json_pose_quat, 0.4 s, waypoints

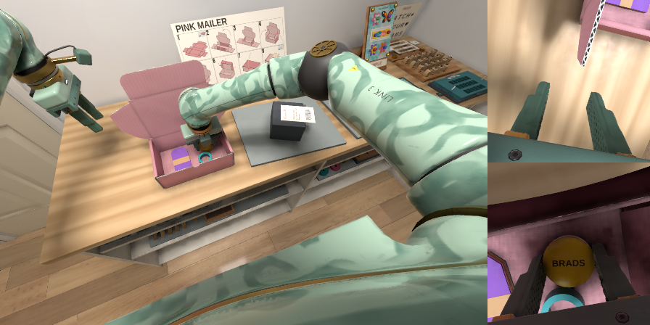R 561 -34 20, 23 0 -97, 5 -100 1, 48. L 600 220 181, 0 -14 -99, -100 -4 1, 40. Base. Camera 138 -24 523, 51 -18 -84, -34 -94 0
{"right": {"position": [0.561, -0.034, 0.020], "rotation": [0.002, 0.993, 0.023, 0.114], "gripper": 0.048}, "left": {"position": [0.600, 0.220, 0.181], "rotation": [0.050, 0.718, -0.692, 0.047], "gripper": 0.040}, "base": [0.000, 0.000, 0.000]}

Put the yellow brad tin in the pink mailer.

{"right": {"position": [0.561, -0.035, 0.018], "gripper": 0.064}, "left": {"position": [0.600, 0.220, 0.180], "rotation": [0.050, 0.718, -0.692, 0.048]}}
